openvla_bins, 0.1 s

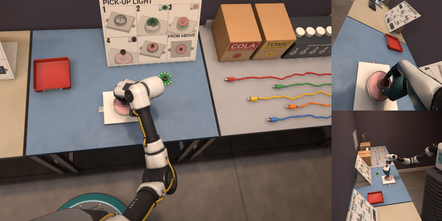R -171 -39 1076, -11 36 93, -90 -43 6, 11, tips 14 29 124, 16 64 126, 7 45 63, -10 42 56, -22 41 51. Base. Camera 1075, 12 -36 -92

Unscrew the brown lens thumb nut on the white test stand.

128 128 128 133 114 91 0 128 128 128 128 128 128 128 128 128 128 128 128 128 128 128 128 128 128
